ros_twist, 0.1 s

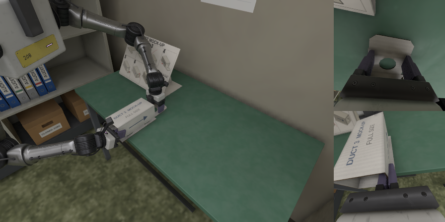R 495 -101 44, 41 83 -38, 90 -44 0, 2. L 566 155 15, 0 0 -100, 90 -45 0, 68. Base. Camera 862 -593 704, -22 71 -67, 95 30 1

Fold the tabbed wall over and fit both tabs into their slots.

right_twist: {linear: {x: -0.002, y: 0.001, z: -0.018}, angular: {x: 0.00, y: 0.00, z: 0.00}}
right_gripper: {position: 0.000}
left_twist: {linear: {x: 0.000, y: 0.000, z: 0.000}, angular: {x: 0.00, y: 0.00, z: 0.00}}
left_gripper: {position: 0.068}
cmd_vel: {linear: {x: 0.000, y: 0.000}, angular: {z: 0.00}}
